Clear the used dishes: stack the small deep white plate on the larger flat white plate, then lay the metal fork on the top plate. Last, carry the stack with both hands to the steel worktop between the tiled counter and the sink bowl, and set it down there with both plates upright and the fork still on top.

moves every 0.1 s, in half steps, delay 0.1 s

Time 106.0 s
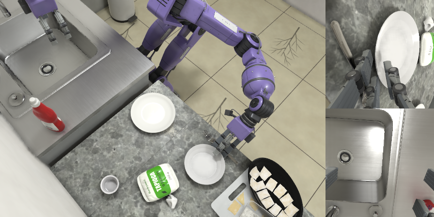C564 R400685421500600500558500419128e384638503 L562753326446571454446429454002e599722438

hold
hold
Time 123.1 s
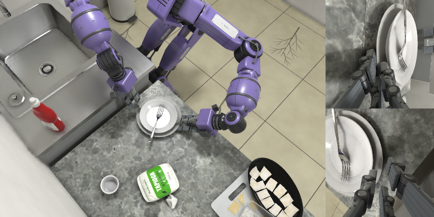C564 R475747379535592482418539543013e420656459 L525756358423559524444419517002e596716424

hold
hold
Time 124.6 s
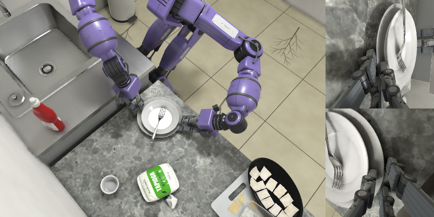C564 R480754377535592482419539543011e424662456 L525756358423559524444419517002e596716424

hold
hold
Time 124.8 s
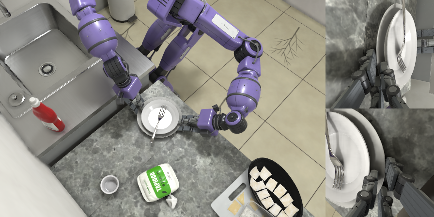C564 R480754376535592482418539542007e423662456 L525756358423559524444419517002e596716424

R498504501501500502500
hold
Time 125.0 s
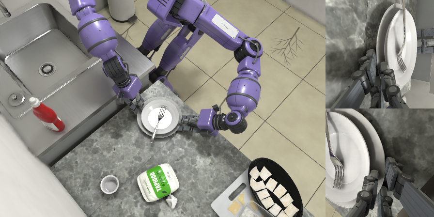C564 R480754376535592482419540542007e423662456 L525756358423559524444419517002e596716424

hold
R500490500 L498488501
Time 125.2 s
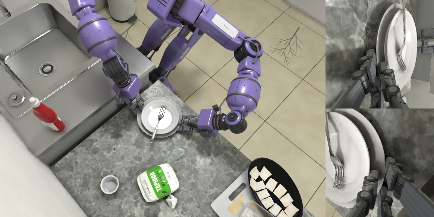C564 R480754376535592481419540542007e423662456 L525756358423559524444419517002e596716424

R503474500 L498472501
R503456500 L498454501
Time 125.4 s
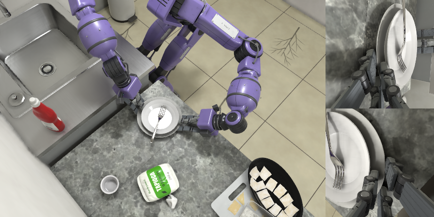C564 R480753376535592482418540542007e423660456 L525754358423559524443419517002e596714424

R503446500 L497444503e507472496
R503438500e498472510 L496438501e507468496
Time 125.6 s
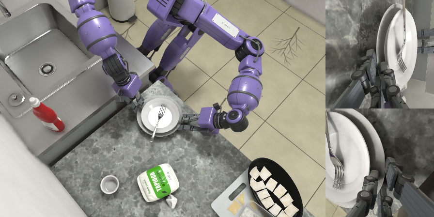C564 R480748376535592482418539542007e423657457 L525749358423559524443420517002e597711424

R503434500e496472511 L496434501
R503434500e494478511 L496432501
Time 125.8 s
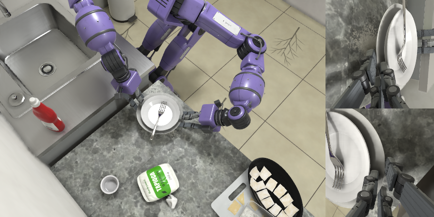C564 R480741376535592482418539542007e422654458 L525742358423559524443420517002e598708424

R501434502e489486509 L494434502
R491438511500502500500 L485436510500504503500
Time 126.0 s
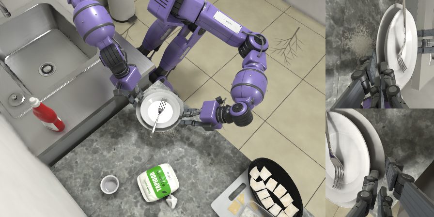C564 R480734377534592482418539542007e421652460 L525735358423559524443420517002e598705423

R480444523500504500500 L472442519
R466460537502506499500 L457458529498506501500
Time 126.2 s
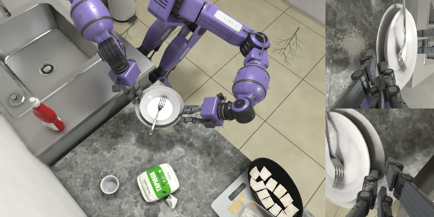C564 R478728378535592481419539543007e418648463 L523729359423559525443419518002e599703423

R457478548503508500500 L446476539498510501500
R449490554501508502500 L437490544500510503500
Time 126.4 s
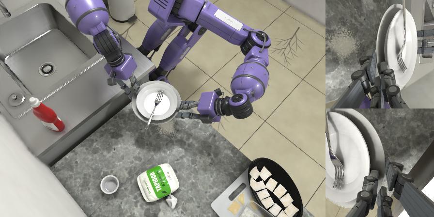C564 R474724383535592480420540545007e412644468 L519725363424559526444420519002e599703423

R448496556501508502500 L436496545500510503500
R449498557503508500500 L437496546501510502500e495498491
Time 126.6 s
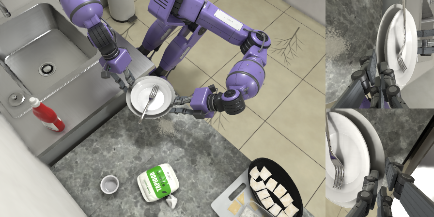C564 R468723388534592479421540547007e406641474 L512725367424559528445419521002e598704422

R449498557503508500500 L436496545500512500500e494494487
R449498557501508502500 L436498545498512501500e491498484
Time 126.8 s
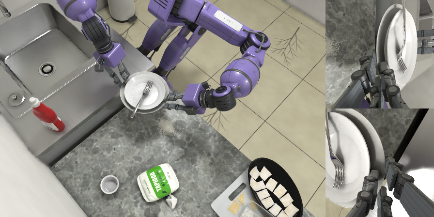C564 R462723395534592478423540550007e401638480 L505725372426559531445419522002e598703421

R449500557503508503500 L436498545500510503500e490498482
R449498554503508503500 L437498546501510502500
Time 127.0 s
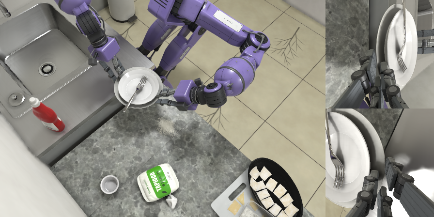C564 R456723401533592477425540552007e397636486 L499725376427559534446419524002e597702419

R449498554503508500500 L436496545500510500500
R449500554501508502500 L434498546498512501500
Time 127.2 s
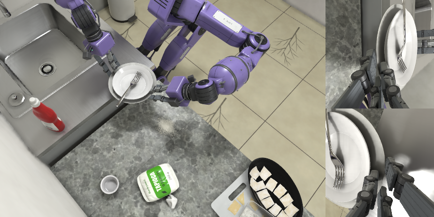C564 R450723407532592476426540555007e393635493 L492725381428559536447419526002e595702417

R450500556501510502500 L434498546500512503500
R452498555501508502500 L437498546500510503500
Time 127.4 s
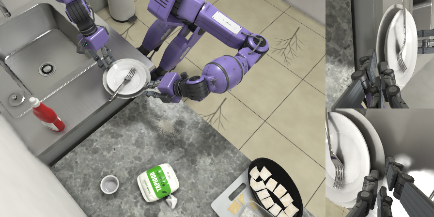C564 R444723413531592475428540557007e389633500 L485725386429559538448420528002e593701414

R454500550501508502500 L440500544501510502500
R461510541503506500500 L450508537501508502500
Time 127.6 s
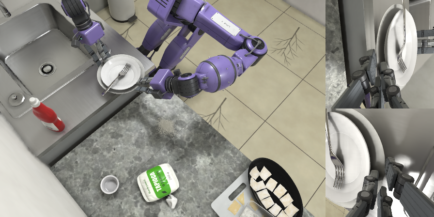C564 R439723419530592474430540560007e386633506 L478725391430559541449419529002e591701410

R471518530501504502500e491496526 L461516528498506501500e483490477
R487522516 L479520515498506501500
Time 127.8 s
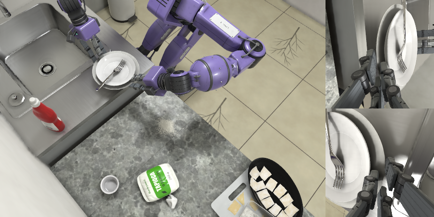C564 R434725423530592474432540561007e384633510 L474726394431559542449419530002e589700408

R500520506501502502500 L492518507
R504512499 L498512504
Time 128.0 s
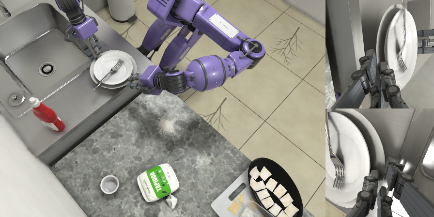C564 R433727425529592473432540562007e384633510 L472729395432559543450419531002e589700407

R503504497
hold
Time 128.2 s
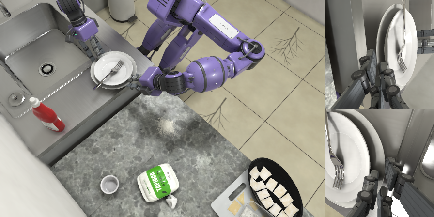C564 R433728425529592473432539562007e384633510 L472730395432559543450419531002e589700408

hold
R503506497 L498506501
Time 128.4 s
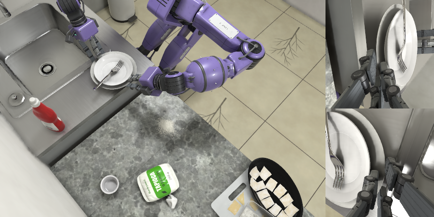C564 R433728425529592473432539562007e384633510 L472730395432559543450419531002e589700408

R503514497 L498514501
R503518497 L498518501
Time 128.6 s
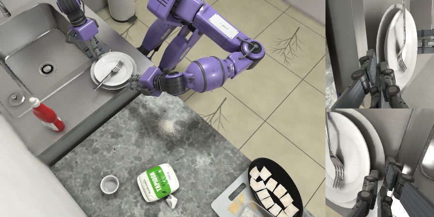C564 R433730425529592473432539562007e384634509 L472731395432559543450419531002e589700408

R503516497 L498514501
L497508503
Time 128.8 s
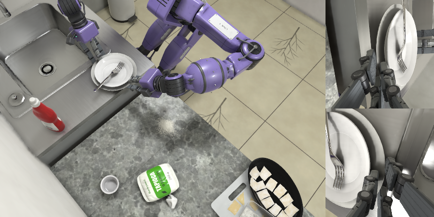C564 R433732425529592473432539562007e384635509 L472733395432559543450419531002e589701408

hold
R503502497
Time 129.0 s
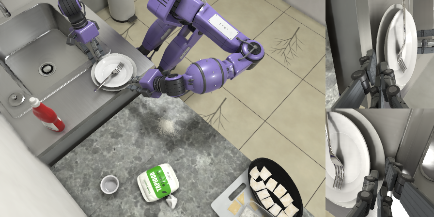C564 R433732425529592473432540562007e384635509 L472733395432559543450419531002e589701408

hold
hold
R502502499 L500502500
R500502500501500502510 L500502500500502500510
R500502500501500502506 L500502500500502500504
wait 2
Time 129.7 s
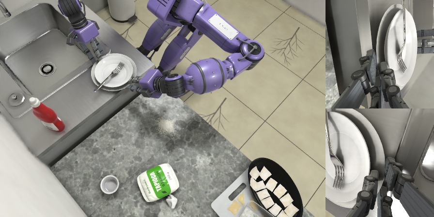C564 R433732425529592473432540562007e384635509 L472733395432559543450419531002e589701408

L500500500
L500500500500500500500
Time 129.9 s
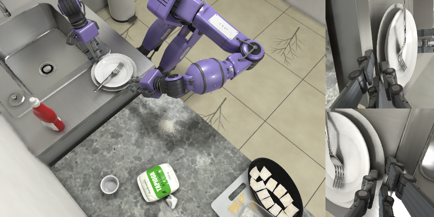C564 R433732425529592473432539562013e384634509 L472733395432559543450419532009e589701408

hold
R497498503 L505496496
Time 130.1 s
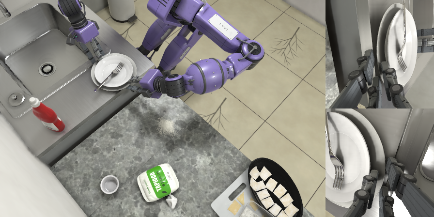C564 R433732425529592473432539562012e384634509 L472733395432559543450419531009e589701408

R492490507 L512492492
R489478509 L518488487
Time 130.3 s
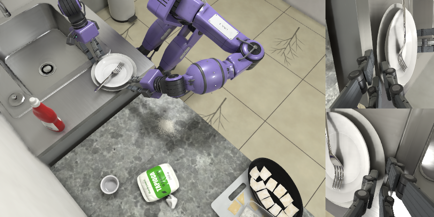C564 R432731425528592474432539562013e384634510 L473733395432559543450419532009e589701408

R489468512500500500538 L522482486500500500540
R491458511501500502500e494496526 L525476483
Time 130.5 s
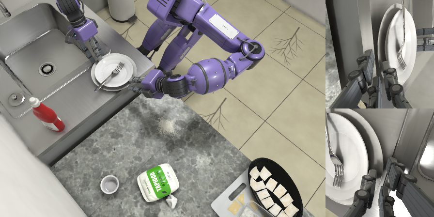C564 R431728426528592473432539562013e383633513 L475731393432559543450419532010e590702409

R492452507505500503500e493502519 L525470483497500497500
R495446504509500508500e498500507 L521456487495500491500
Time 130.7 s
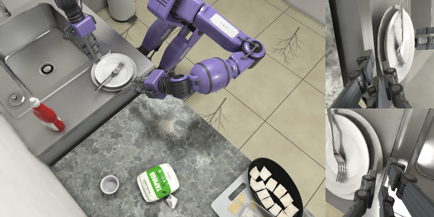C564 R430723428528593474432538563013e382633515 L478728391432559543450419532010e591701410

R500442500510500512500e503498495 L513442491493500485500
R502442499510500512500e508496488 L510438494490500485500
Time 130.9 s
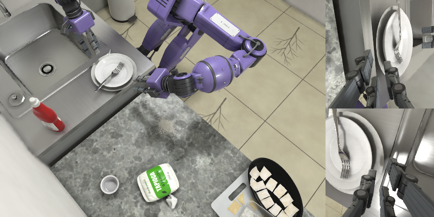C564 R430717428524594478430533564028e382633515 L480723390434563542447422534030e590697409

R502448499512500511500e508496485 L509444495491500487500
R502462499508500509500e505498488 L505458496494502490500
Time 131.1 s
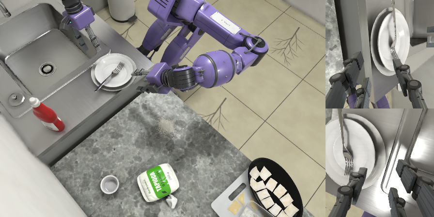C564 R430711428520596482429527565051e383632513 L481716389438568539442427537050e590693407

R502476499505500506500e502500490 L502472496496502493500
R499490498 L502486499
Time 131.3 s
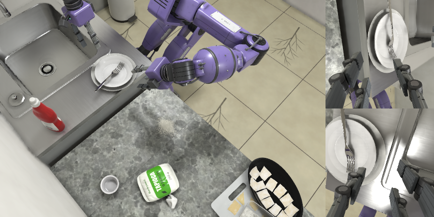C564 R430707428517597484428523566051e384632512 L482712389441571538440430538050e588690406

R500496500
hold
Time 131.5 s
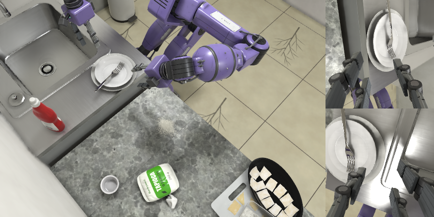C564 R430706428516598485428522566051e384632512 L482711389442572537439431539050e588690406

R500500500
hold
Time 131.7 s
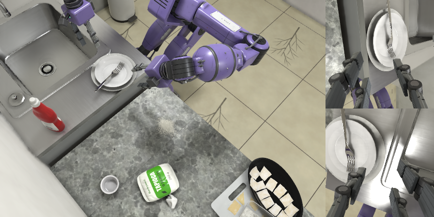C564 R430706428516598485428522566051e384632512 L482711389442572537439431539050e588690406

hold
hold
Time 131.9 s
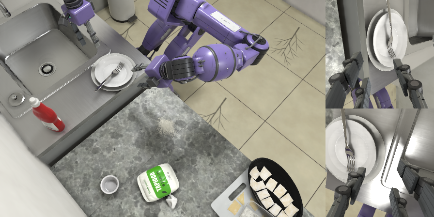C564 R430706428516597485428522566051e384632512 L482711389442572538439431539050e588690406

hold
hold
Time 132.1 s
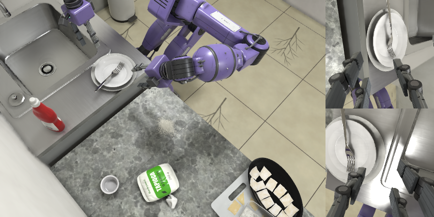C564 R430706428516597485428522566051e384632512 L482711389441572538439430539050e588690406

hold
hold
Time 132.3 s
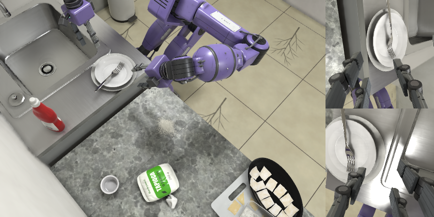C564 R430706428516597485428522566051e384632512 L482711389441572538439430539050e588690406

done
